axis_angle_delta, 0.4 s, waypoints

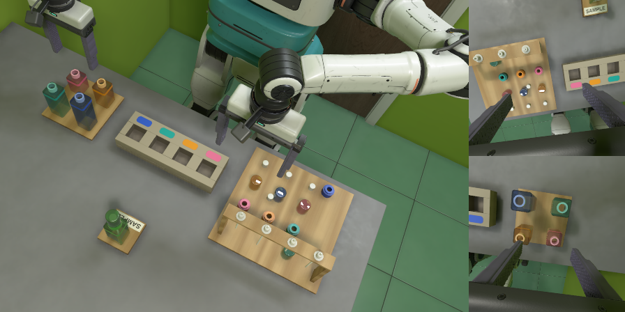R 403 -317 156, 0 0 -100, 6 -100 0, 88. L 450 172 241, 0 0 -100, 3 -100 0, 128. Base. Camera 869 256 1008, -46 -13 -88, -49 86 13

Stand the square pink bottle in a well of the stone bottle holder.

right position: 0.1 -1.9 -6.0; rotation: -0.97 -0.24 0.06 0.5; gripper: 5.2
left position: 0.6 12.6 -4.9; rotation: 0.24 -0.03 0.97 1.6
base: 0.0 0.0 0.0
